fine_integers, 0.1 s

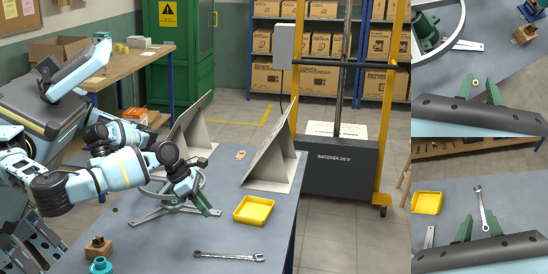R 695 -316 161, 58 0 -82, 0 -100 0, 32. L 343 -79 84, 37 -44 -81, -76 -66 1, 30. Base. Camera 816 -1514 847, -10 93 -36, 99 10 0
69499,-31571,16127,-29907,-28,-9514,3176,34306,-7903,8399,25181,-11438,8000,2998,0,0,0

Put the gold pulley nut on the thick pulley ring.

69501,-31544,16141,-29902,-30,-9519,3176,34211,-8090,6331,25233,-11444,8014,2998,16,12,0
